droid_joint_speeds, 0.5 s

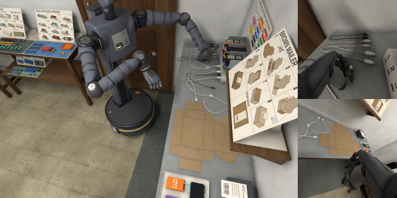R joints 73 29 -72 118 -136 100 -103, 504 -59 969, 0 0 -100, 100 0 0, 12, tips 17 28 106, 17 66 108, 6 44 74, -10 40 66, -22 39 60. L joints 80 56 -117 68 -109 90 5, 459 594 775, 17 40 -90, 92 -38 0, 2, tips 20 -34 106, 19 -59 106, 6 -43 67, -10 -40 59, -21 -40 53. Torso joints 664. Base. Camera 1079 -580 1804, -50 40 -77, 68 73 -6

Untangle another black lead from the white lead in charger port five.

[0.00, 0.00, 0.00, 0.01, 0.00, 0.00, 0.00, 0.87, 0.000, 0.000, 0.000, 0.000, 0.000, 0.000, 0.000, 0.000, 0.000, 0.000, 0.000, 0.000, 0.000, 0.000, 0.000, 0.05, 0.05, -0.03, 0.09, -0.14, -0.09, -0.14, 1.00, -0.002, -0.005, -0.002, 0.001, 0.003, -0.001, 0.000, -0.002, -0.007, 0.000, -0.002, -0.003, -0.001, -0.002, -0.002, 0.000, 0.000, 0.000, 0.000]
